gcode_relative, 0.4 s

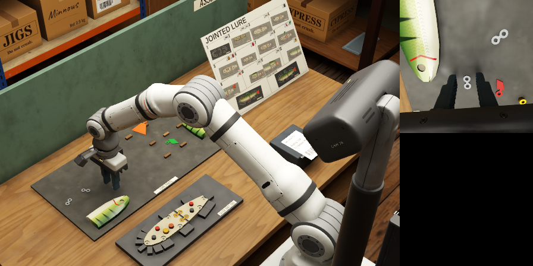R 687 116 37, -1 0 -100, 100 3 -1, 28. Base. Camera -351 843 1312, 52 -55 -66, -73 -69 0

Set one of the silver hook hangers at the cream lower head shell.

G91 G1 X0.1 Y0.2 Z-13.3
